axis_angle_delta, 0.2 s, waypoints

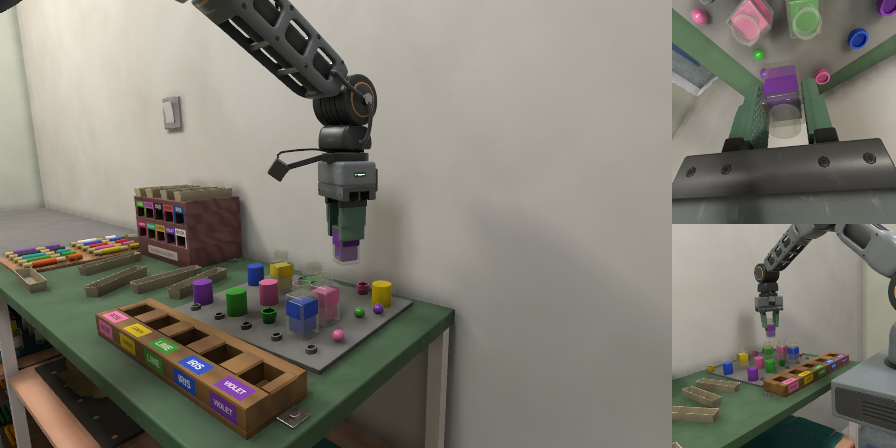R 603 -70 138, 1 1 -100, 47 88 1, 33. Base. Camera 143 -418 250, 77 61 -18, 62 -78 -1

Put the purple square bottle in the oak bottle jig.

position: -8.5 -2.4 1.3; rotation: 0.00 0.03 1.00 10.8; gripper: 0.0
base: 0.0 0.0 0.0
